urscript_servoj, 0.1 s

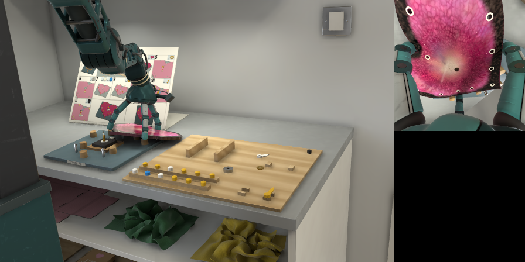R joints -30 38 47 -14 -64 -141, 521 259 899, -25 7 -97, -96 7 26, 148, tips 0 -93 148, 79 46 149, -78 45 149. Torso joints 807. Base. Camera -411 -641 1314, 77 55 -32, 56 -82 -7
servoj([-0.5229, 0.6700, 0.8203, -0.2360, -1.1103, -2.4588])
rq_move(0)
set_thumb([0.000, -0.093, 0.148])
set_index([0.079, 0.046, 0.149])
set_middle([-0.078, 0.045, 0.149])
set_torso([0.807])
set_base([0.000, 0.000, 0.0000])

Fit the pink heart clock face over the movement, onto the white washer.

rq_move(6)
set_thumb([0.000, -0.070, 0.154])
set_index([0.050, 0.028, 0.156])
set_middle([-0.050, 0.028, 0.156])
set_base([0.000, 0.000, 0.0001])
